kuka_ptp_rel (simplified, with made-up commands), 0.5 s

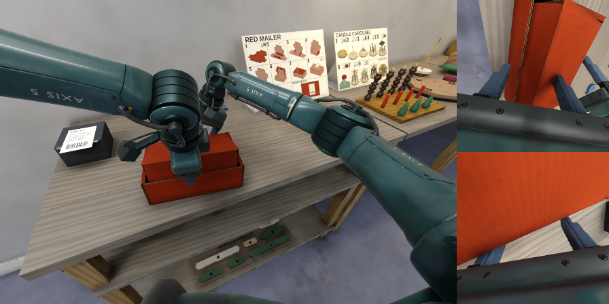R joints 80 19 -71 60 -87 82 -141, 596 -53 56, 2 43 -90, 1 90 43, 85. L joints 123 8 -112 107 -89 67 5, 441 -25 110, 43 -2 -90, 90 -3 43, 70. Torso joints 270. Base. Camera 111 -23 408, 74 -21 -64, -28 -96 0

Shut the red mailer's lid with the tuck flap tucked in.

L: PTP_REL {A1 -4.42, A2 0.15, A3 0.49, A4 -2.54, A5 5.65, A6 0.81, A7 -4.62}
L: GRIP(70.3)
